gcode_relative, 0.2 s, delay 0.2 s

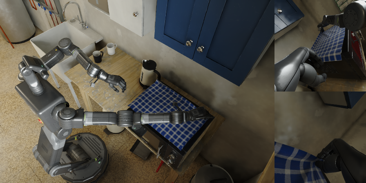R 632 -775 1161, 53 -38 -76, 65 -38 65, 0, tips 15 40 125, 21 50 126, 4 49 126, -13 47 122, -27 86 110. L 390 -262 1189, 19 -33 -93, -46 80 -38, 26, tips 15 -26 124, 21 -67 125, 4 -67 126, -12 -68 122, -28 -70 110. Camera -132 -910 2261, 44 42 -80, 68 -73 0

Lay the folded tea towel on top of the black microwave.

T1 G91 G1 X-0.5 Y-0.4 Z-0.4 A0.1 B0.1 C-0.5 S0.0
T2 G91 G1 X0.0 Y0.0 Z0.0 A0.0 B0.0 C0.0 S26.1
